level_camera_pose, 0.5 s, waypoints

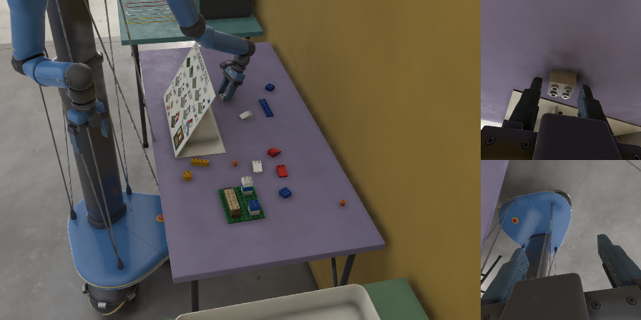R -411 944 1178, 0 100 0, -62 0 -79, 94. L -20 1183 1829, -39 90 -22, 49 0 -87, 49. Base. Camera 1969, 3 65 76, 100 -4 0
R397736545500600500438500421094 L495796707461590478549500413049 B500500500

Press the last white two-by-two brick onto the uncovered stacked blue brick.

L495797707462590478549500413009
